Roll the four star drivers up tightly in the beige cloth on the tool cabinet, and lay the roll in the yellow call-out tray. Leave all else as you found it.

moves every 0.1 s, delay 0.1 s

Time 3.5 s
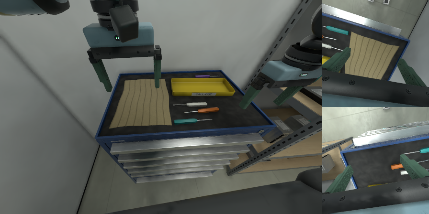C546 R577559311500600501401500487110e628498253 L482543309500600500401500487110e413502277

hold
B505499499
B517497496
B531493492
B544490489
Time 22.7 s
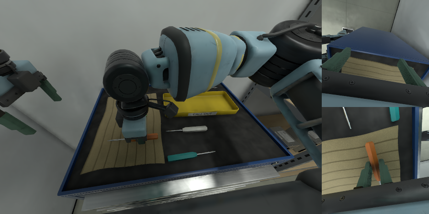C546 R481582292500600499511499401018e557524307 L418560301500600500489500599110e367525246

R500515501
hold
hold
R500500500
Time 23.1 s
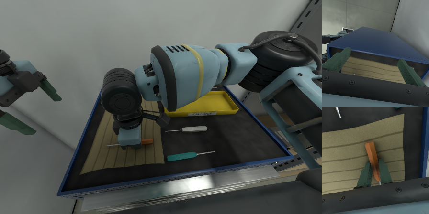C546 R480587292499600500511500401018e556525308 L418560301500600500489500599110e366525246

R500500500500500500510
R500500500500500500506
R500498500
R501488500
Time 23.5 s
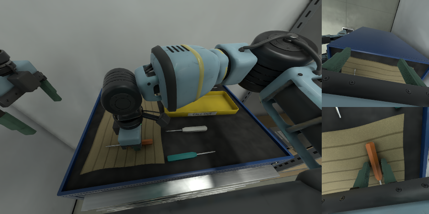C546 R480587292499600499511500401024e556525308 L418560301500600500489500599110e366525246

R504477499500500500526
R517471496
R532471492500500499500
R546482488500499499500e542489496
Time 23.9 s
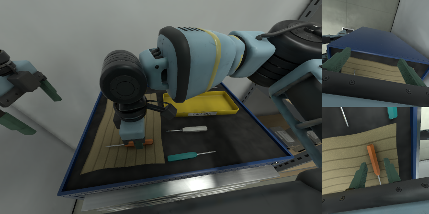C546 R490575290499600500511500401050e564520306 L418560301500600500489500599110e366525246

R553494486e550493494
R556501485500499499500
R553504486500499499500
R543510488
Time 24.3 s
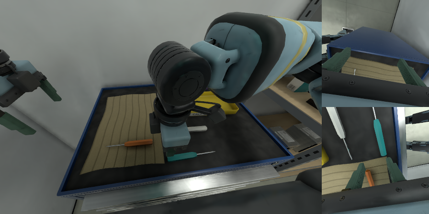C546 R511575284500600500513500401050e586519303 L418560300500600500489500599110e366525246

R529514492
R515510496
hold
hold
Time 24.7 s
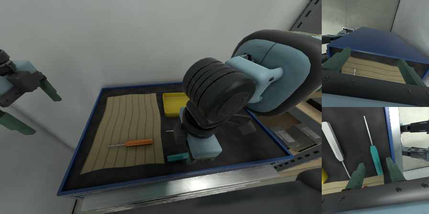C546 R519579282500600500513500401050e594522301 L418560300500600500489500599110e366525246

R500500500
R501502500500500500483
R501510500500499500500
R502519500
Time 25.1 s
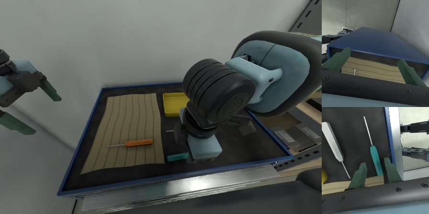C546 R519581282500600500514500401033e594523302 L418560301500600500489500599110e366525246

R501522500500499500500
R501519500e498508502
R500511499
hold
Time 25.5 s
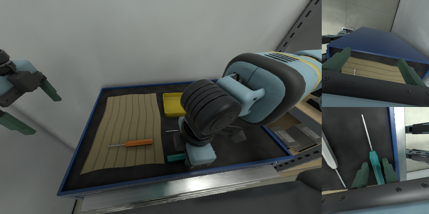C546 R519588282500600500514500401033e593527303 L418560301500600500489500599110e366525246

hold
R500500501500500500467
hold
hold
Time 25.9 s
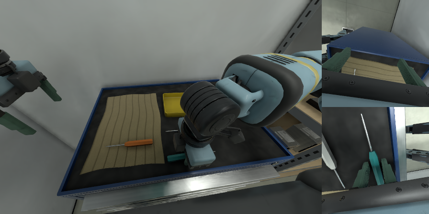C546 R519588282500600500514500401018e593527303 L418560301500600500489500599110e366525246

hold
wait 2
R500487500
R497474501
R483468504
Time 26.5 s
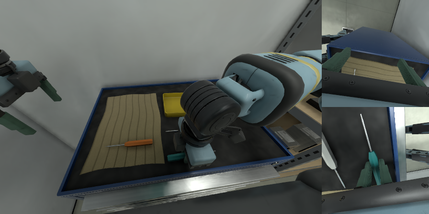C546 R519583282500600500514500401018e593524302 L418560301500600500489500599110e366525246

R467471508
R452483512500501500500e453485508
R443496515
R440502515
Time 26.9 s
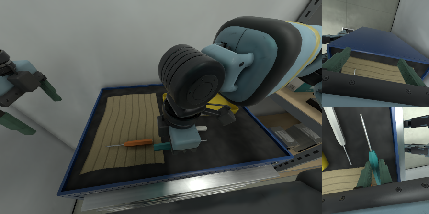C546 R503575286501600500513500401018e575518305 L418560301500600500489500599110e366525246

R440503515500501501500
R440503516e445502499
R442505515501501501500e447502495
R448515513501501501500
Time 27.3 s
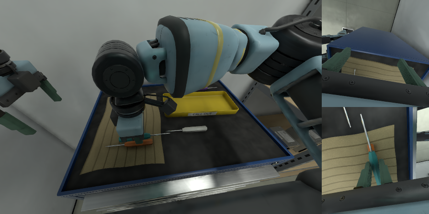C546 R474576293501600499512499401018e550520305 L418560300500600500489500599110e366524246

R459525511
R476528507
R492525503
R500515501
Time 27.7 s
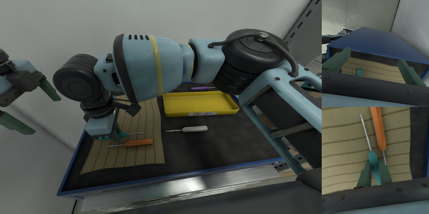C546 R462585296500600500512500401018e539527304 L418560300500600500489500599110e367524246

hold
hold
hold
R500500500500501500510
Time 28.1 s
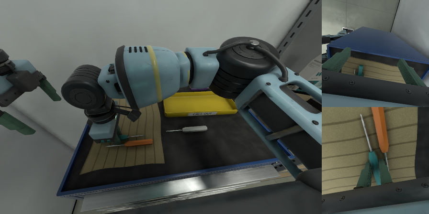C546 R463587296500600500511500401018e539527304 L418560300500600500489500599110e367524246

R500500500500501500506
R500500500500500500500
hold
R500493500
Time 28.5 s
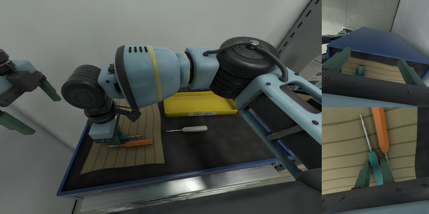C546 R462587296500600500511500401024e539527304 L418560300500600500489500599110e366524246

R501482500e501489498
R510473502500500500526e510481498
R525469504e525482502
R541475506e541489506
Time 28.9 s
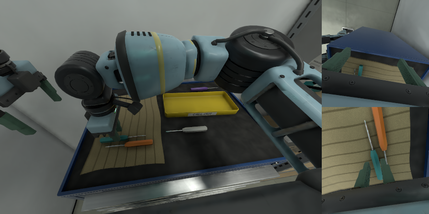C546 R468577297500600500511500401039e545521305 L418560300500600500489500599110e367525246

R552486508500501500500e552492506
R558498508e558500505
R559500509e559502501
R559500509e560502496
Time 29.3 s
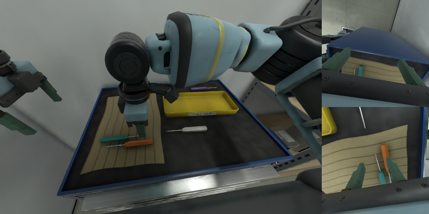C546 R491574301499600500510500400050e569520306 L418560301500600500489500599110e366525246

R559501508e559504492
R559501508500501499500e558506488
R558502509e557508484
R550507507e547511484
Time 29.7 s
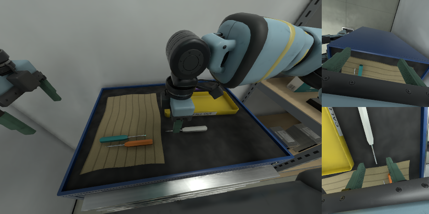C546 R517575305500600500509500400050e595523301 L418560301500600500489500599110e366525246

R537513505e535513487
R522512503e522508491
R509506502
hold
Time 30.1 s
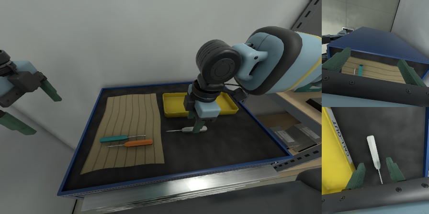C546 R528579306500600500509500400050e605526297 L418560301500600500489500599110e366525246

hold
hold
R500509500500500500483
R500519500
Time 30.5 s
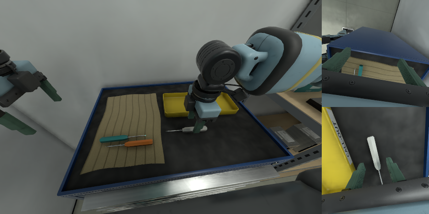C546 R528580306500600500509500400049e605527297 L418560301500600500489500599110e366525246

R500522500
R500519500
R500511500
hold
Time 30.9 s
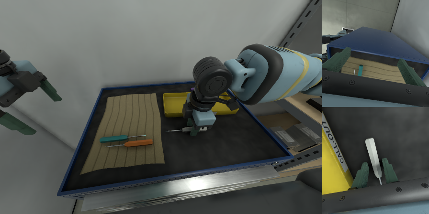C546 R528588306500600500509500400033e605531298 L418560301500600500489500599110e366525246

hold
R500500500500499500467
hold
hold
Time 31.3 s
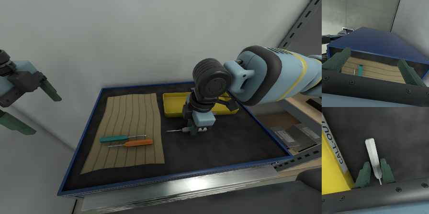C546 R528588306500600500510500401018e605531298 L418560301500600500489500599110e366525246

hold
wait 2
R500486500
R496472500
R478468500e481479506
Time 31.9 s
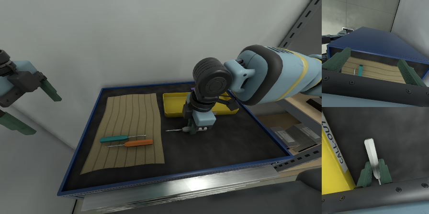C546 R528584306500600500510500400018e605529298 L418560301500600500489500599110e366525246

R459473499
R445485499
R437497499
R435503498e438495513
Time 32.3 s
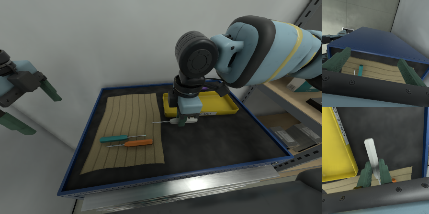C546 R506575306501600500510500401018e583523305 L418560301500600500489500599110e367525246

R436505498500499501500e439498508
R442513498e443506505
R451522499e453512503
R471528500e472514502
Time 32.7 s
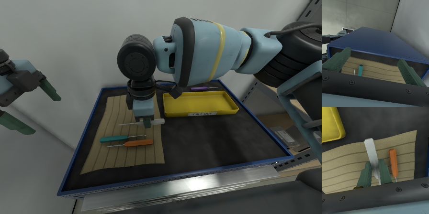C546 R483579305501600499511499401018e558524307 L418560301500600500489500599110e367524246

R489526500e492513502
R500516500e501509502
R501504501e501500500
Re500500500
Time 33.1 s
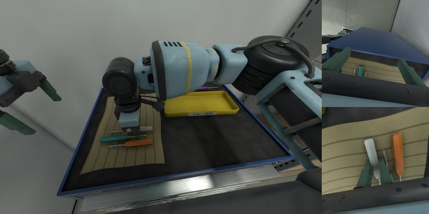C546 R478587305500600500511500401018e555527308 L418560301500600500489500599110e366524246

R500501500
hold
R500499500500500501510
R500500500500500500506
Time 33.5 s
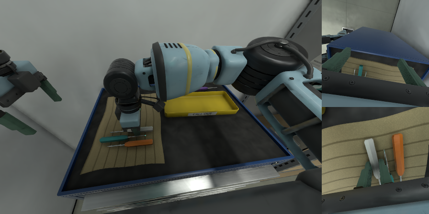C546 R478587305499600500511500401027e555528308 L418560301500600500489500599110e366525246

R500500500500500500500
R500491501
R501478501
R511471509
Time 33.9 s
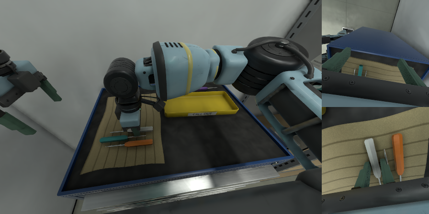C546 R478585305499600500511500401024e556526308 L418560301500600500489500599110e366525246

R526470522500500500526e526486498
R538479533e536490498
R545491539
R548499541
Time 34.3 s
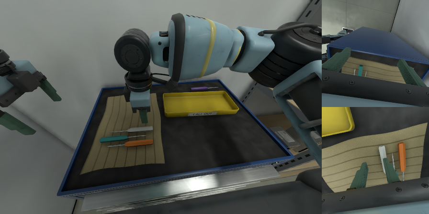C546 R490573315499600500511500401049e570522307 L418559300500600500489500599110e367524246

R548500541
R549501541500499499500e535506495
R548501541e530504494
R548501542e526505494
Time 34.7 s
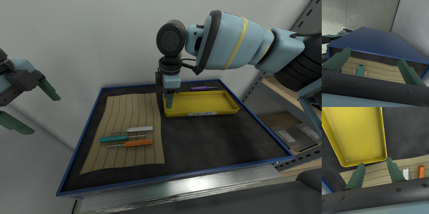C546 R512574334499600499512500401050e585525305 L418560300500600500489500599110e366524246

R548502542501500500500e523505494
R549500542e519504495
R548500541e513504496
R548502541e506505499
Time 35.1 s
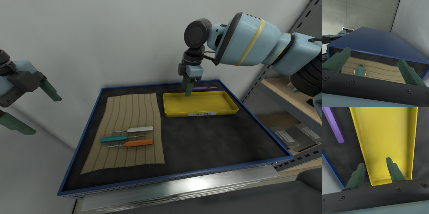C546 R536574354499600500512500401050e593528303 L418560301500600500489500599110e366525246

R547503540e503505500
R541507535e499507502
R531513527e497509503
R518512516501499499500e497507503
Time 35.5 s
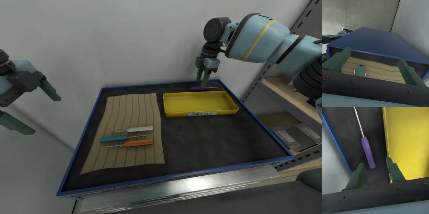C546 R552576368499600499512499401050e593531303 L418559300500600500489500599110e366524246

R506505506e499500500
Re500500500
hold
R500502500500500500483
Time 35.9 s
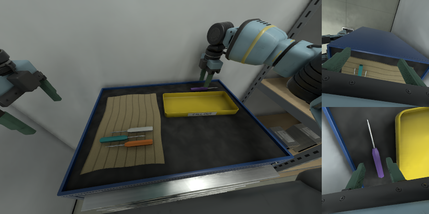C546 R555579371500600500513500401050e593532304 L418560300500600500489500599110e367525246

R498505500
R494516497
R494521497499501499500
R497521499
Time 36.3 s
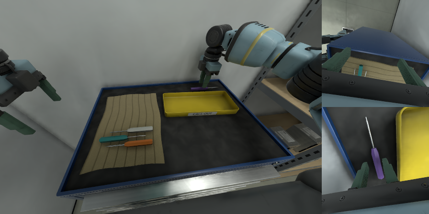C546 R553584370500600500512500401033e593534304 L418560300500600500489500599110e366524246

R499515500500500500500
R499507499
hold
R500501500500500500467
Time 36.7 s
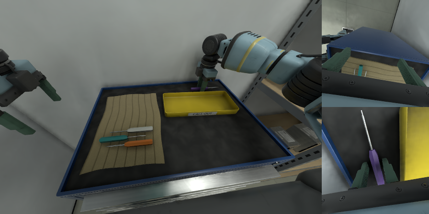C546 R553588370500600500512500401033e593536304 L418560300500600500489500599110e366524246

hold
hold
hold
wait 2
R500488499
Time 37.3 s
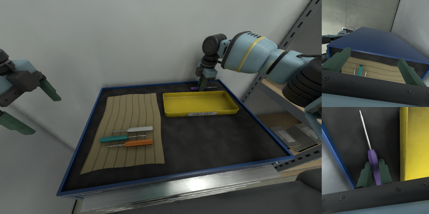C546 R553588370500600500512500401018e593536304 L418560300500600500489500599110e367524246

R498475498e498486498
R486466492e495480499
R472468483
R460482474
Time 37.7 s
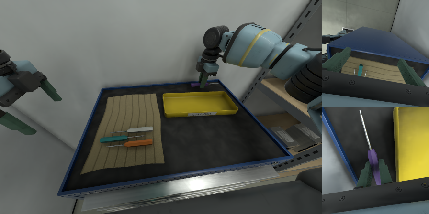C546 R549578368500600500512500401018e592530304 L418561301500600500489500599110e366525246

R453493469
R450500467e487496504
R449501466499500501500e482494505
R450500467e480495505
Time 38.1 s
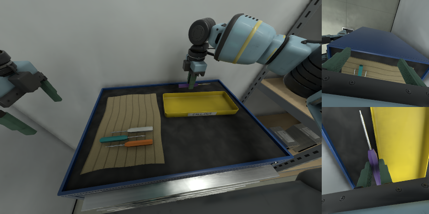C546 R528575354501600500512500401018e586528305 L418560300500600500489500599110e366525246

R449500467e475497505
R449502467e471498506
R449501467e469497504
R449500467e466496503
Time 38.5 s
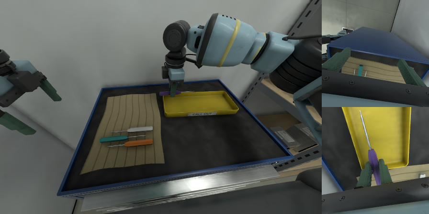C546 R506575339500600500512500401018e574526307 L418560301500600500489500599110e366525246

R449500466499501500500e462497502
R449500466e459497500
R450501467e458498498
R450501468e457498495
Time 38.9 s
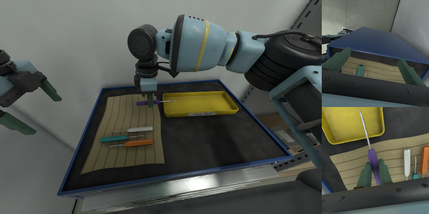C546 R484575325500600499511499401018e557525307 L418560301500600500489500599110e366525246

R451503468e457497492
R457513471
R466523477
R480527487
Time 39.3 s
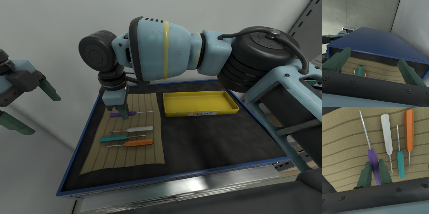C546 R464579311500600499511499401018e540526304 L418559300500600500489500599110e367524246

R493523496
R500514500
hold
hold
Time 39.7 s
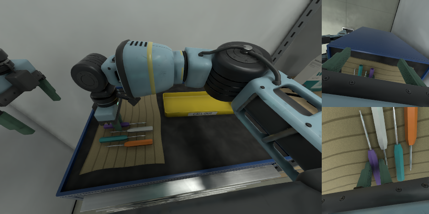C546 R461587309500600499511499401018e538530304 L418559300500600500489500599110e366524246

hold
R500500500500500500510
R500500500500500500506
hold
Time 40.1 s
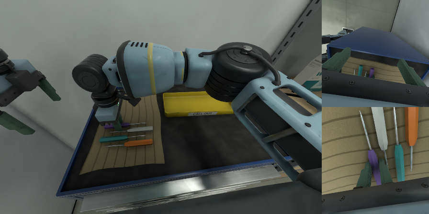C546 R461587309500600499511499401027e538530304 L418559300500600500489500599110e367524246

hold
R501493499 L505503497
R502482498 L515507491
R510477491500500500518 L528513484500500500460
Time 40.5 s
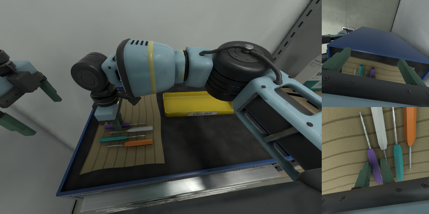C546 R461583309500600499511499401024e539528304 L421561298500600500489500599110e367524247

R524481477e524483503 L539518479500500500460e506498511
R535487467e534483504 L546521475500500500460e510495516
R540494461 L548522472500500500460e513495520
R541500460500500500500 L548524472499500500468e517497526
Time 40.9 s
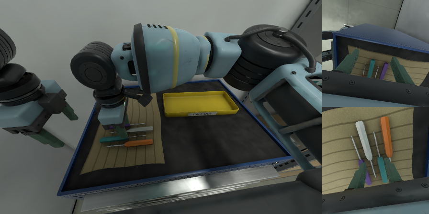C546 R476578294500600500511500401042e551522306 L442571287499600500489500599053e371524254

R540502460 L546525474e523496530
R533508467 L537525479
R521515480 L522525487
R509516490 L510520494500500499500
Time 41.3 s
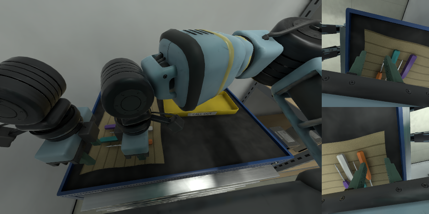C546 R488581283499600500511500401042e561521307 L455581279499600500489500599042e379524265

R502508497500500499500 L503509499
R500502499 L500502500
hold
hold
